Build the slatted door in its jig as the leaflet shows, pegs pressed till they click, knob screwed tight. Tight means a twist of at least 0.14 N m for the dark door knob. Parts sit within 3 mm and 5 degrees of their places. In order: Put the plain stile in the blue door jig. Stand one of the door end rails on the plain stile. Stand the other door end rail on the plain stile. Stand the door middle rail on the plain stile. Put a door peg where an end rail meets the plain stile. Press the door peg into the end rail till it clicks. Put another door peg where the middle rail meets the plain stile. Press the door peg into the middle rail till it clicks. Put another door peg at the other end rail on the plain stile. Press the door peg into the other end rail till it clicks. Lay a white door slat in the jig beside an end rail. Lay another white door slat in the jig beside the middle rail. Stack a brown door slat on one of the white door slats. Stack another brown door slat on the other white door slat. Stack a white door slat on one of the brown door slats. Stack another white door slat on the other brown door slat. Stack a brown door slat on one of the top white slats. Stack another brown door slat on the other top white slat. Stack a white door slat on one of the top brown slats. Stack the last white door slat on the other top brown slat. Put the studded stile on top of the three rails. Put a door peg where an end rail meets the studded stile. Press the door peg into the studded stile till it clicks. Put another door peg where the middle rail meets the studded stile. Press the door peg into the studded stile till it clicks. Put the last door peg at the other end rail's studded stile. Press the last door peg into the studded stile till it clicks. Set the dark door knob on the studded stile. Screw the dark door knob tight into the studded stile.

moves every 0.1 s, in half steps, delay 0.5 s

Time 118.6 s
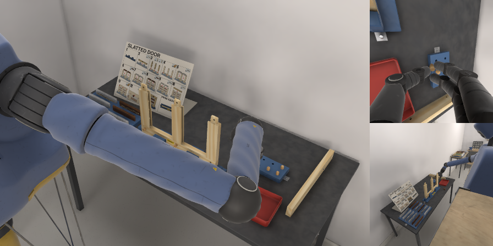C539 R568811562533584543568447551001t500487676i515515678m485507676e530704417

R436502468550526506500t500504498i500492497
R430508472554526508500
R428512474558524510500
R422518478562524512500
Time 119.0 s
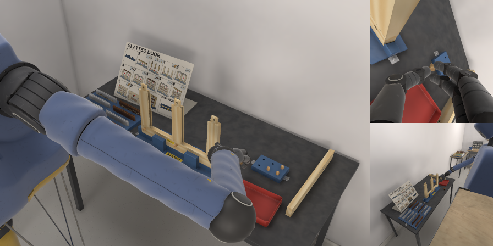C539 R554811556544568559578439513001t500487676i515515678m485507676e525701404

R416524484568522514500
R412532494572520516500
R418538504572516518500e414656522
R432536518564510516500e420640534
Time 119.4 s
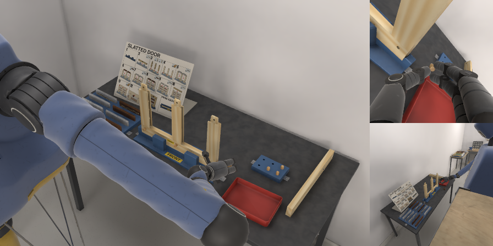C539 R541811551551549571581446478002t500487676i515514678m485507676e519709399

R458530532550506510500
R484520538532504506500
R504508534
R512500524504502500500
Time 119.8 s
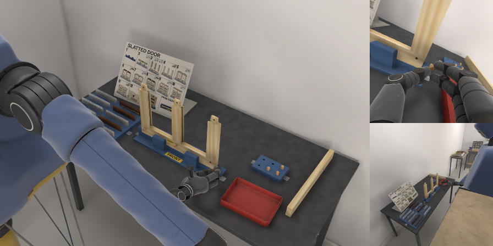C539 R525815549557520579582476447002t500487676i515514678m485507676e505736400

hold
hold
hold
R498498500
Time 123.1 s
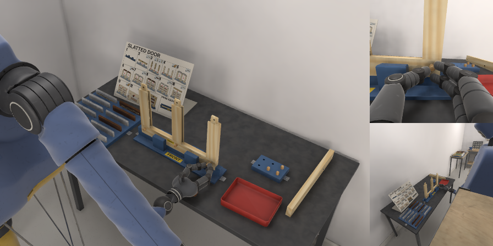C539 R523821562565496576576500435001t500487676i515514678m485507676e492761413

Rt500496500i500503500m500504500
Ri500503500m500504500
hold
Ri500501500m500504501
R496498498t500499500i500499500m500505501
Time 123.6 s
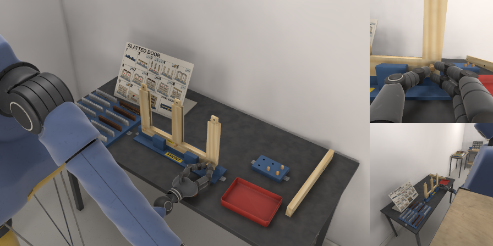C539 R523821562565497576576500435003t500486676i515516678m485508676e492761413

R486498484t500499500m500505502e502494494
R478496470e502488484
R492492466500498502500t500499500m500502501
R512488470498496504500
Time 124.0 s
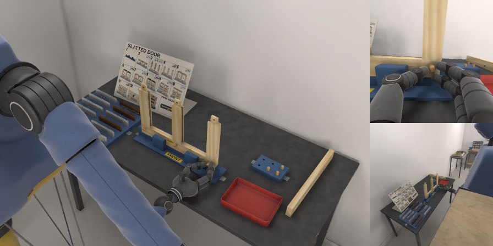C539 R523821562565497576576500435010t500482676i515519678m485512676e492761413

R522488484
R520490502498498502500
R518494514
R514494516
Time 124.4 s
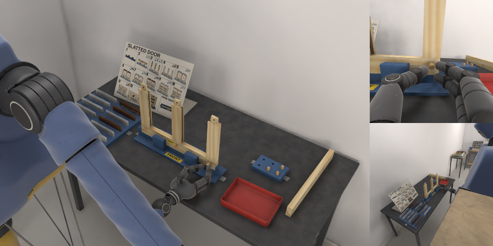C539 R521820557565497576576501435013t500482676i515518678m485517678e492758410

R512494518
R512494518t500499501
R512494518
R512494516t500498502
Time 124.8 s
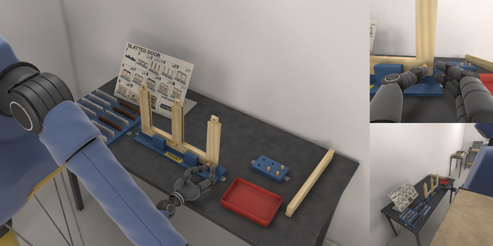C539 R525819556563500577577501437013t500482676i515518678m485517678e496754408

R510494512t500497502
R512494512
Rt500496503
Rt500495503
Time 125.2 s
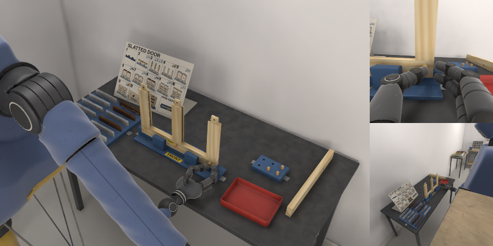C539 R526819559563500578578501437012t500483675i515518678m485517678e496754409

R510494508
R500494494t500494503
R486494480e498496492
R476496474
R476496474t500501499
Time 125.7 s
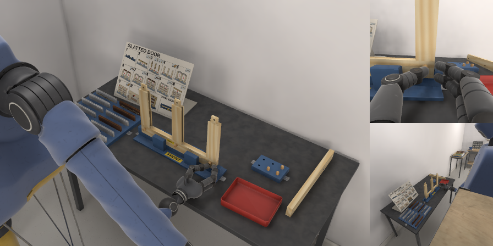C539 R526819559562500578578501438011t500483675i515518678m485517678e496754409

R486496482t500503499
hold
Rt500502499
hold
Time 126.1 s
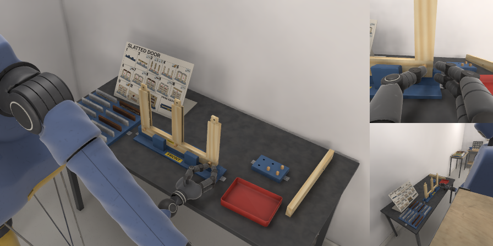C539 R525819556563500578578501437017t500478678i515518678m485517678e496753409

hold
B495504500
B486511501
B475518502
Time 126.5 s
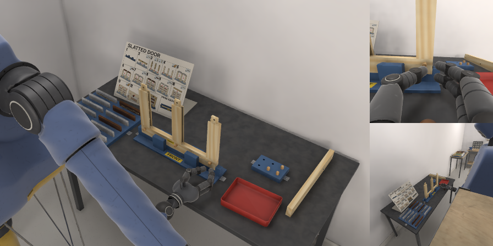C539 R523819553563500577577501437014t500480677i515518678m485517678e496753407

B466524502
B458530502
B452535502
R498498500 B447538502
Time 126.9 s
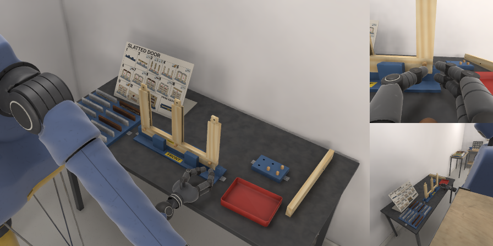C539 R522820553563500577577501437014t500481677i515518678m485517678e495753406

B445539502
B446539502
B448538502
B453534502
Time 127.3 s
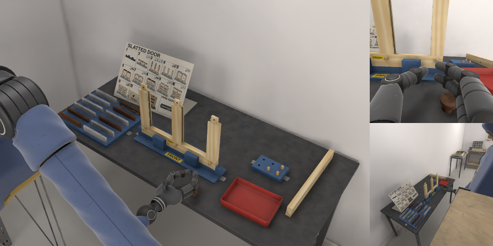C539 R500819547563499578578501437014t500481677i515518678m485517678e474753400

B460529501
B468523501
B477516501
B488508501
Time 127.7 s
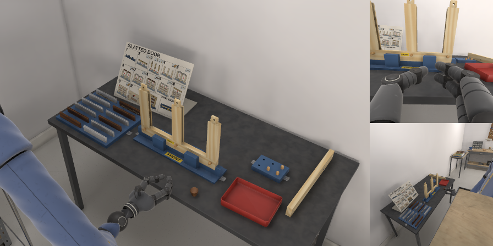C539 R473819540562499578578501438014t500481677i515518678m485517678e448753393

hold
hold
hold
hold
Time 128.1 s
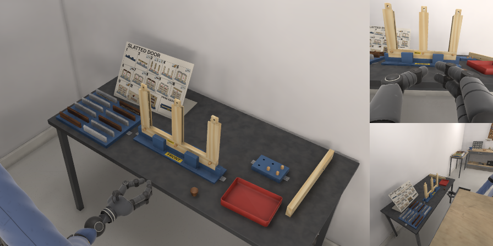C539 R458819535562499578578501438014t500481677i515518678m485517678e435753389

hold
hold
hold
hold
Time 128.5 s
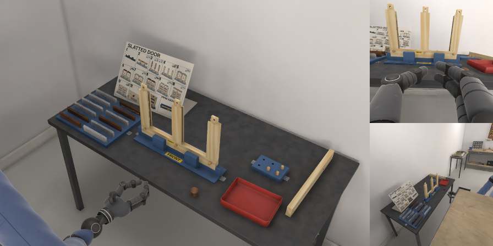C539 R457819535562500578578501438014t500481677i515518678m485517678e431753388

R496496510486500494500t500498500i500501500m500502500
R492494524468498488500
R486492540448494480500t500499500
R484494550434490474500i500501500
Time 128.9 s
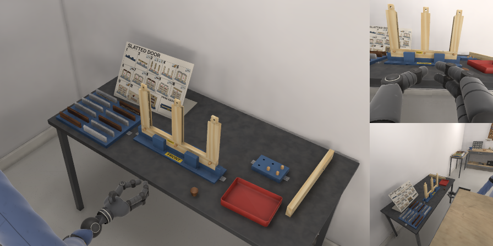C539 R456819535562499578578501438014t500481677i515518678m485517678e431753388

R482494556426486470500e548462526
R480494556426480468500e552460532
R480492556426474468500
R478492556428470470500
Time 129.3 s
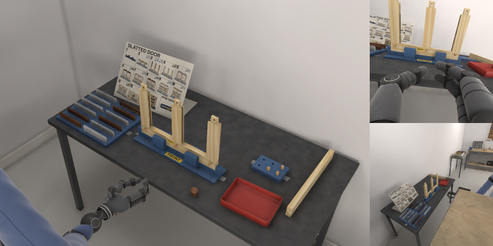C539 R456819538562507578578487439016t500479677i515518678m485518678e433751388

R476492556432464470500
R476492556434460468500
R474492556438456468500e548462552
R472490556440452468500
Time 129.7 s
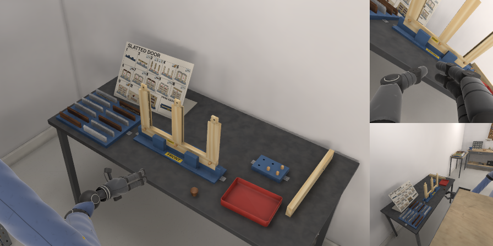C539 R451819551557536574575440471017t500480677i515519678m485519678e443744396

R470492554442450468500
R468492552446448466500
R464492552450444466500
R462494554450442468500e524492576
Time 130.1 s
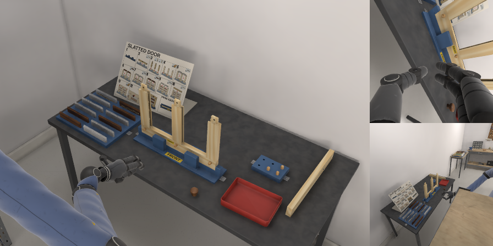C539 R447819561551554567561422517017t500480677i515519678m485519678e449741403

R462494552452440468500e520494588
R460494554454440470500e514504596
R456494552454438470500e508510604
R454492554454436472500e502510618
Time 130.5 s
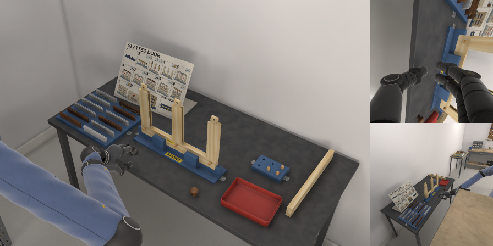C539 R440818574543568559520429567017t500480677i515519678m485519678e458737419

R454492554454436474500e500504628
R454492554454436478500e496498638
R452490554454434480500e494488642
R450488554454434482500e492478644
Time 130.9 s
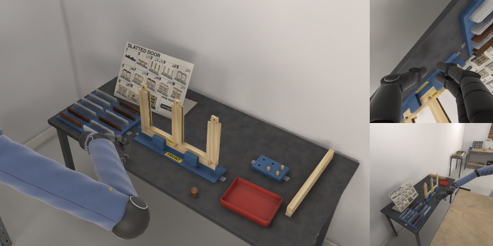C539 R432818584537577553471455585017t500480677i515519678m485519678e461737438

R448486556456432484500e488472642
R446484556456432486500e484468640
R444484554458430490500
R444480556458428494500
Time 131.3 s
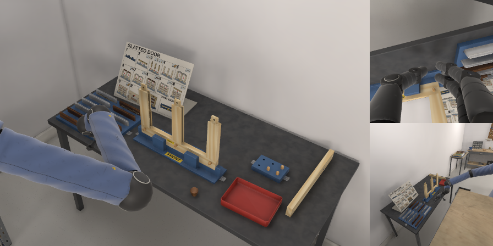C539 R423816595529585544428489568017t500480677i515519678m485519678e461736464

R442478556460428498500e478438628
R438476556462428502500e480414630
R440476556466426504500e476410622
R438478554468424508500e466414616
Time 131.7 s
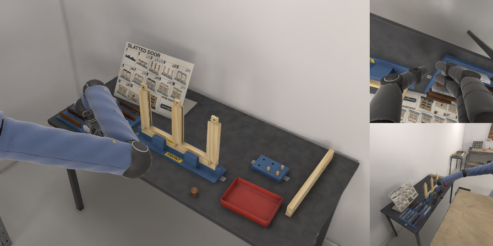C539 R414814605522592532406512531017t500480677i515519678m485519678e459732485

R440482552470426512500e460406614
R444488550474432514500e454398612
R454502542480444514500e454412594
R464518532486456514500e458434570
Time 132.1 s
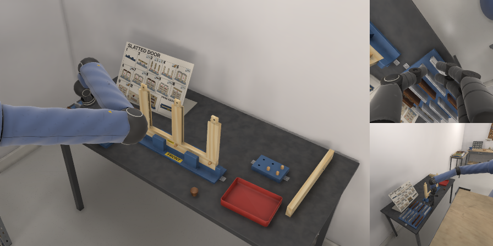C539 R403810616511598516404515475017t500480677i515519678m485519678e454720511

R480528516492476510500e468458548
R492528506498492504500e482472526
R496518500
hold
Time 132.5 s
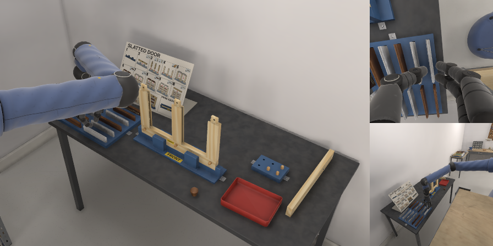C539 R391808626500600499429499430017t500480677i515519678m485519678e446700535

R498498498500500500500
hold
R498500500
R498516500500502500500
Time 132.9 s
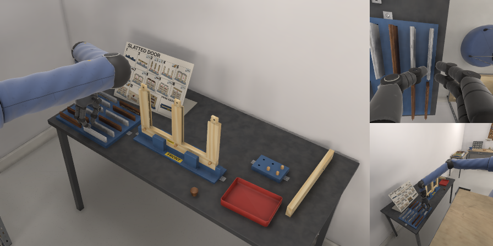C539 R388814629495600493441491420017t500480677i515519678m485519678e439688546

R500532498
R500542498500502500500
R500540500
R498534500
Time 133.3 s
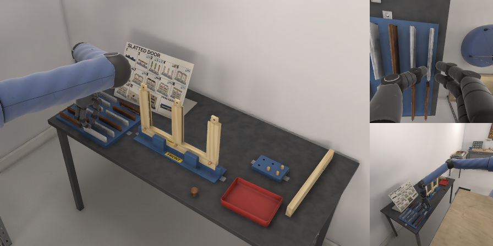C539 R388814629495600493441491420017t500480677i515519678m485519678e439688546

R496524498t500504500i500495500m500496500
R498510500t500505500m500495500
R498502500t500505500i500495500m500495500
Rt500505500i500494500m500495500
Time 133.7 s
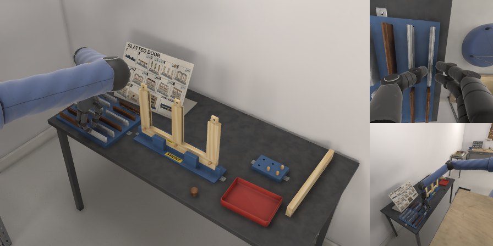C539 R388822629495600493440491421017t500480677i515519678m485519678e438693547

Rt500501500i500494500m500495500
Rt500503499i500497499m500498499
Rt500509496i500494497m500494497
Rt500515493i500491495m500491495
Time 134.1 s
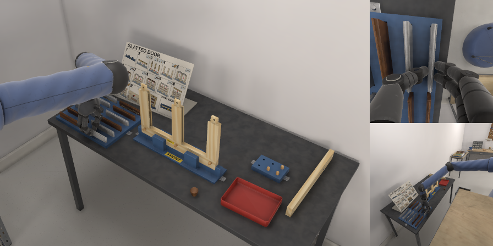C539 R388826629495600493440491420009t500484677i515515678m485515678e437696547

Rt500515493i500490495m500490496
Rt500515493i500489495m500489496
hold
Rt500514494
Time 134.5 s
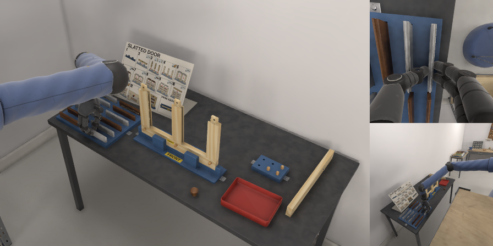C539 R388826629495600493440491420007t500484677i515513679m485513678e437696547

hold
hold
hold
R498496498
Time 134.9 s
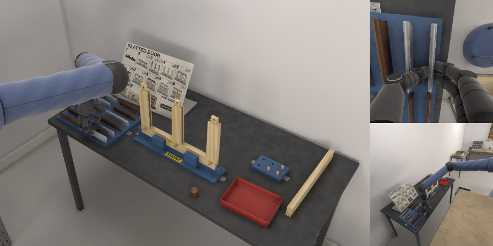C539 R388826629495600493440491420005t500486676i515513678m485513678e437696547

R496496496
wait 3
R498474500
R498446498
R500418498e516448498
R506402496e516416504
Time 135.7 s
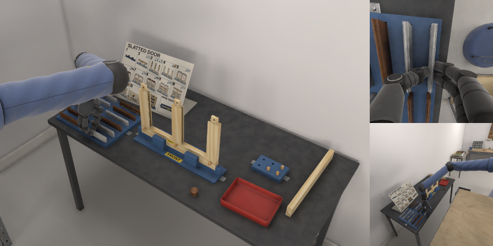C539 R388826629495600493440491421005t500486676i515513678m485513678e437696546

R528392492e526404492
R552390484e536416476
R572396476500498500500e546432458
R580400472500498498500e546438450
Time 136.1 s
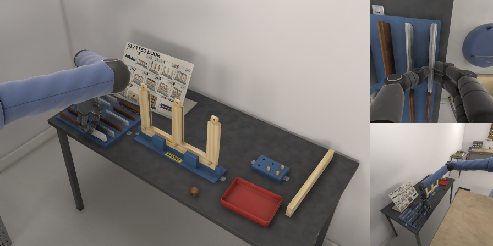C539 R388819629495600493440492420005t500486676i515513678m485513678e440690546

R582402472
R580402472500498498500
R580400474
R580402474e532438448
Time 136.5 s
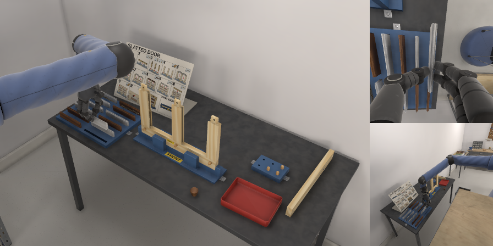C539 R396798626495600494440492420005t500486676i515513678m485513678e448671540

R582404476500500498500e526440452
R586408476e524446452
R592414476e520454456
R594416480e514452462
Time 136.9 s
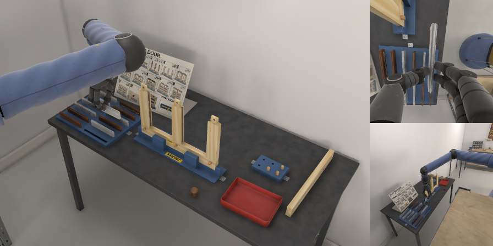C539 R413778621497600495441494419005t500486676i515513678m485513678e457659528

R596422484e500424474
R594426486e484390484
R592432490498500498500e470382498
R586444492496500500500e470414506
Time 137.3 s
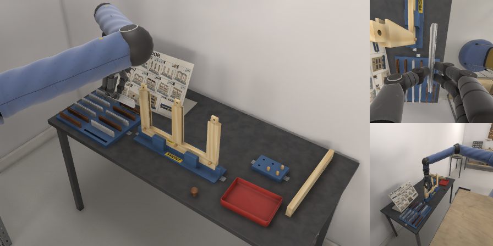C539 R429761616497600496441495419005t500486676i515513678m485513678e462649519

R572472494e482464510
R552500496e494500510
R528520496
R510524498
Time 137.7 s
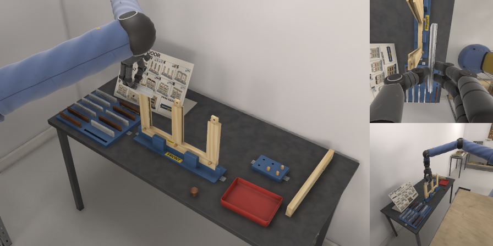C539 R452744613497600495441494419005t500486676i515513678m485513678e461626511

R498516498
hold
R494496500
hold
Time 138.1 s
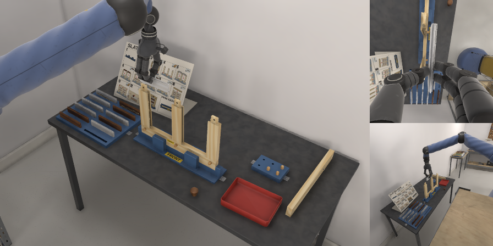C539 R466740612496600494441492419005t500486676i515513678m485513678e459622512

hold
hold
R506506510496502498500
R514514520492504498500
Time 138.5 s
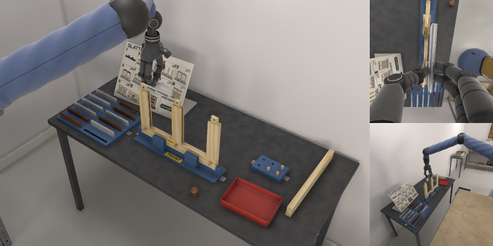C539 R467743612497600494441493419005t500486676i515513678m485513678e459623512

R512528522492502496500
R504536514494500494500
R498538504496500494500
R498530500
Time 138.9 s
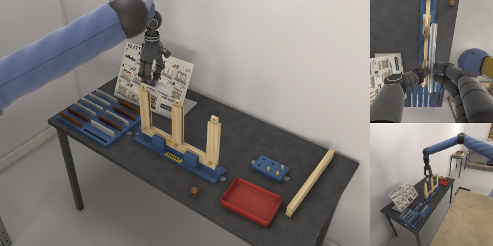C539 R467743612497600493441493419005t500486676i515513678m485513678e459623512

R498520498
R496514498500500498500
R494510500
R492508502
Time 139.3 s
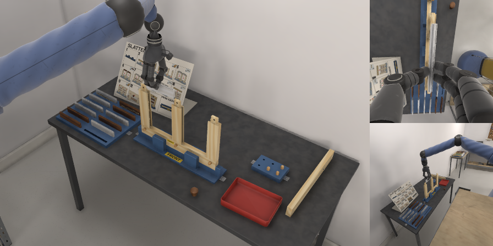C539 R469751615499599488440490421005t500486676i515513678m485513678e455628522

R496506502504500504500
R500504498506500508500
R502502494
hold
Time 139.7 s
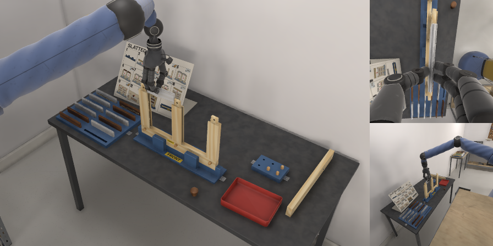C539 R469755615500599487440490421005t500486676i515513678m485513678e455631523

hold
hold
hold
R496498500
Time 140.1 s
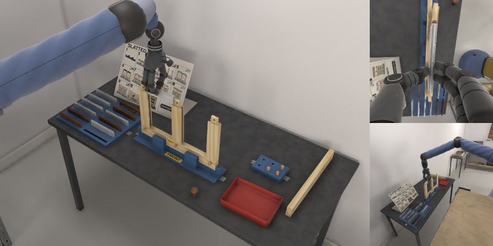C539 R470757615497599490440490421005t500486676i515513678m485513678e457632522

hold
hold
hold
R496524498502500502500
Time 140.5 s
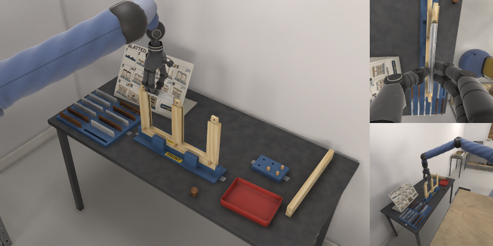C539 R469757615497599490440490421005t500486676i515513678m485513678e457632521

R498552498
R500584496e502556518
R498598500e500562520
R496608498e498576526
R496606498e498578522
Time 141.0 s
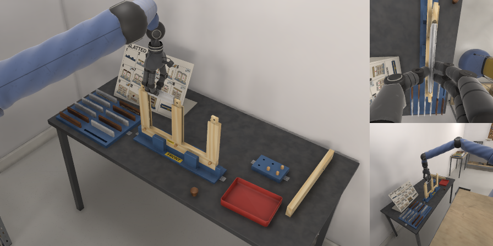C539 R469758616497599490440490421005t500486676i515513678m485513678e458634521

R496602498e500588516
R496596498e502594510
R498578496e498576510
R498556498
